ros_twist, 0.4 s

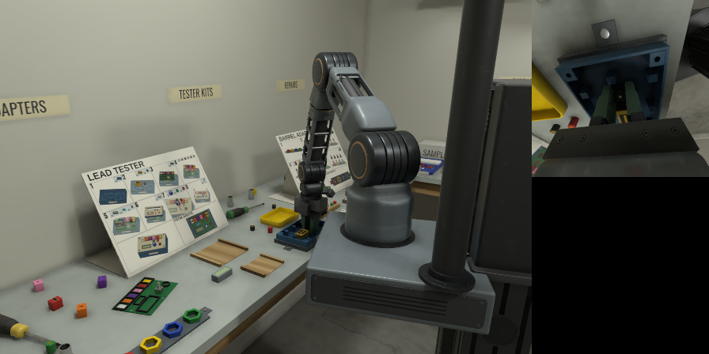R 270 -350 25, 0 0 -100, -94 33 0, 18. Base. Camera 60 832 540, 28 -92 -28, -96 -29 -1

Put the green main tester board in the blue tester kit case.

twist: {linear: {x: 0.002, y: 0.002, z: 0.019}, angular: {x: 0.00, y: 0.00, z: 0.00}}
gripper: {position: 0.033}
cmd_vel: {linear: {x: 0.000, y: 0.000}, angular: {z: 0.000}}
